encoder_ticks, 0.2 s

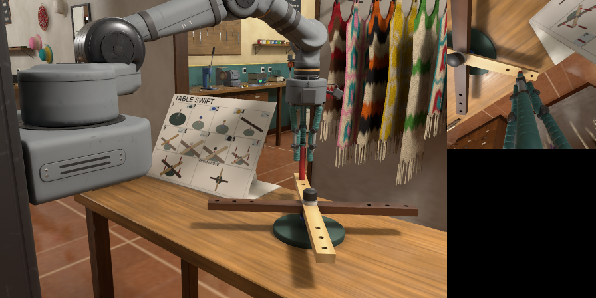R joints -37 51 61 57 -20 72 137, 661 -24 140, 0 0 -100, -15 99 0, 23. Torso joints 892. Base. Camera -197 -560 400, 70 67 -24, 69 -72 -1
1626,2630,2747,2697,1821,2872,3611,23,892,0,0,2048

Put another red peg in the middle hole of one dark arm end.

1625,2631,2746,2698,1821,2871,3611,38,892,0,0,2048
